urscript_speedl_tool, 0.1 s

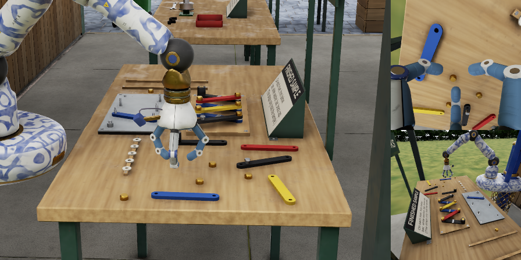R -42 571 1385, -1 100 1, 12 -1 99, 46, tips 0 -32 133, 27 15 132, -27 16 132. Base. Camera 1491, 0 34 94, 100 0 0

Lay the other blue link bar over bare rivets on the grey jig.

speedl(in_tool([-0.055, -0.130, 0.033, 0.01, 0.03, -0.09]), a=5)
rq_move(171)
set_thumb([0.000, 0.000, 0.000])
set_index([0.000, 0.000, 0.000])
set_middle([0.000, 0.000, 0.000])
set_base([0.000, 0.000, 0.00])
